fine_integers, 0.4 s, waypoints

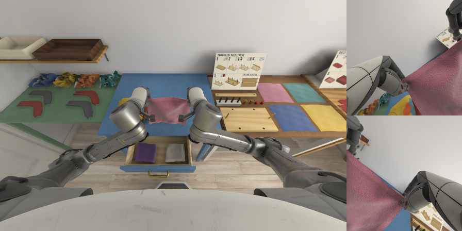R 546 -81 1057, 49 4 -87, 87 8 49, 0, tips 17 42 133, 18 58 134, 7 48 68, -11 47 60. L 546 129 1056, 49 -5 -87, -87 7 -49, 0, tips 17 -43 134, 17 -59 135, 7 -48 67, -11 -47 60. Base. Head 0 54. Camera 130 0 1500, 58 0 -81, 0 -100 0
54584,-8114,105680,18450,20307,5300,0,1717,4178,13332,1776,5786,13440,702,4846,6806,-1085,4700,6014,54627,12941,105626,-18544,20232,-5392,0,1723,-4252,13402,1749,-5907,13538,685,-4845,6748,-1078,-4702,6013,0,0,0,14,9432

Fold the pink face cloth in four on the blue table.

54175,-8124,105885,18440,20295,5315,0,1786,5493,12845,1961,4438,12875,696,4789,6827,-1084,4707,6015,54241,12948,105832,-18538,20224,-5403,0,1818,-5826,12813,2048,-4251,12872,681,-4850,6745,-1077,-4709,6015,-6986,0,19,5,9432
